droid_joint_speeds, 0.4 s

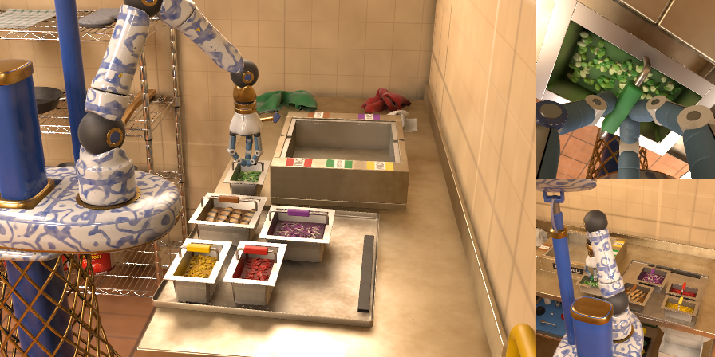R joints -56 20 -22 119 14 42 115, 373 242 107, 0 4 -100, 0 -100 -4, 8, tips 0 -17 146, 7 8 142, -6 8 142. Torso joints 583. Base. Camera 669 -1496 814, -12 91 -40, 99 13 -1

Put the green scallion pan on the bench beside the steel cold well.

[0.04, 0.05, 0.04, 0.04, 0.08, -0.11, -0.07, 1.00, 0.000, 0.000, 0.000, 0.000, 0.000, 0.000, 0.000, 0.000, 0.000, 0.000, 0.000, 0.000, 0.000]
